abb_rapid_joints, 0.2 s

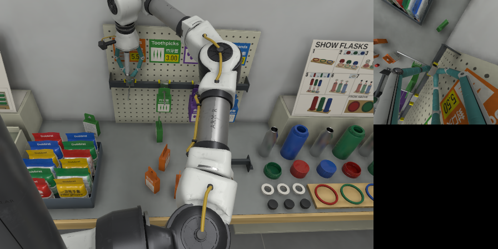R joints 110 25 -104 56 -78 88 -143, 713 -148 286, 13 -2 -99, 98 -15 14, 9, tips 0 -22 199, 3 3 200, -5 4 199. Torso joints 353. Base. Camera -147 -108 925, 66 -21 -72, -22 -97 9
MoveAbsJ [110.3,25.4,-104.0,55.7,-78.4,88.1,-142.6], vmax, fine, tool0;
g_MoveTo 9.3;
Set_thumb [0.0,-22.3,199.0];
Set_index [3.5,3.3,199.8];
Set_middle [-4.8,3.5,199.3];
Set_torso [353.4];
Set_base [0.0,0.0,0.0];

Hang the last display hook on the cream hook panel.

MoveAbsJ [109.6,25.9,-104.1,56.8,-78.8,87.2,-142.0], vmax, fine, tool0;
g_MoveTo 11.1;
Set_thumb [0.0,-7.2,194.5];
Set_index [-13.8,-8.1,191.2];
Set_middle [11.4,-6.8,191.6];
Set_base [0.0,-0.2,0.0];
